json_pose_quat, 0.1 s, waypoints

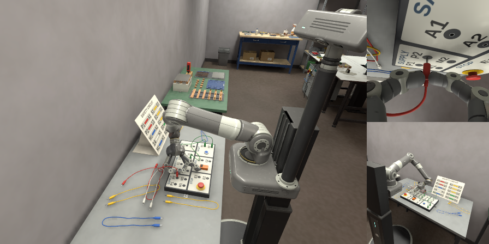R 441 -56 924, -21 69 -69, -96 -28 0, 4, tips 0 -17 158, 30 125 157, 0 11 161, -30 126 155. Base. Camera 303 886 1844, 10 -85 -51, -99 -13 2
{"arm": {"position": [0.441, -0.056, 0.924], "rotation": [0.233, -0.736, 0.552, 0.314], "gripper": 0.004, "thumb": [0.000, -0.017, 0.158], "index": [0.030, 0.125, 0.157], "middle": [0.000, 0.011, 0.161], "ring": [-0.030, 0.126, 0.155]}, "base": [0.000, 0.000, 0.000]}

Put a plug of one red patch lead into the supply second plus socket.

{"arm": {"position": [0.441, -0.056, 0.922], "rotation": [0.231, -0.739, 0.549, 0.314], "gripper": 0.000, "thumb": [0.000, -0.005, 0.151], "index": [0.030, 0.126, 0.156], "middle": [0.000, -0.008, 0.148], "ring": [-0.030, 0.126, 0.156]}}
